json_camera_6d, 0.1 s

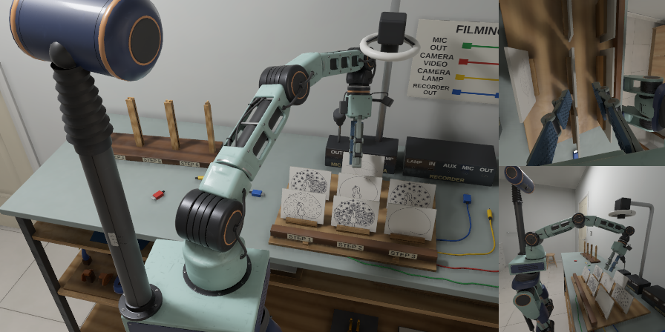R 304 -21 1422, -2 99 16, -5 16 -99, 42. Base. Camera 1021, -5 -79 -61
{"arm": {"position": [0.304, -0.021, 1.422], "rotation": [0.999, 0.022, -0.042, -0.045, 0.159, -0.986], "gripper": 0.042}, "base": [0.000, 0.000, 0.000]}

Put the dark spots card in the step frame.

{"arm": {"position": [0.344, -0.014, 1.416], "rotation": [0.994, 0.036, -0.103, -0.108, 0.184, -0.977], "gripper": 0.042}, "base": [0.000, 0.000, 0.000]}
